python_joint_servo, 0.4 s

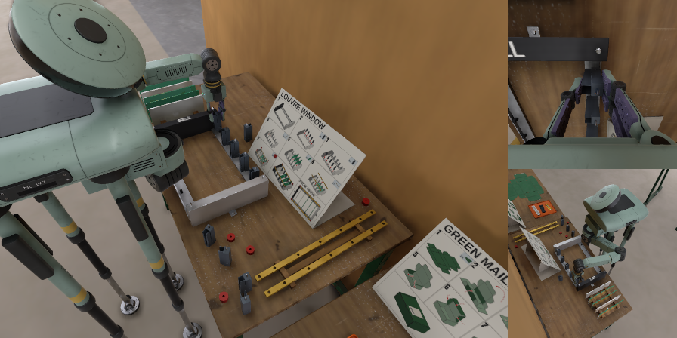R joints -108 107 75 117 69 95 -102, 512 294 97, 0 0 -100, 100 0 0, 31. Torso joints 608. Base. Camera 167 -706 871, 32 61 -72, 89 -46 0
arm.servo_j([-1.878, 1.859, 1.317, 2.035, 1.198, 1.657, -1.786])
arm.gripper.move(0.031)
torso.move(0.608)
base.move(0.000, 0.000, 0.000)

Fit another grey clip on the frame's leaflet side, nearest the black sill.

arm.servo_j([-1.880, 1.850, 1.332, 2.045, 1.212, 1.644, -1.792])
arm.gripper.move(0.000)
